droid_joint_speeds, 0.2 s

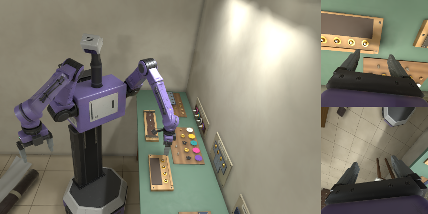R joints 165 -15 -54 101 51 -99 -25, 359 -467 335, 0 0 -100, 0 100 0, 94. L joints 149 -6 4 105 17 -50 64, 497 194 91, 1 0 -100, -73 68 -1, 80. Torso joints 736. Base. Camera 1165 -666 1099, -55 63 -55, 69 72 12

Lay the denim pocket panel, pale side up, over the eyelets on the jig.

[0.00, 0.01, -0.01, 0.00, -0.01, 0.01, -0.01, 0.00, 0.24, 0.45, -0.33, 0.38, -0.40, 0.11, -0.75, 0.15, 0.000, 0.000, 0.000, 0.00]
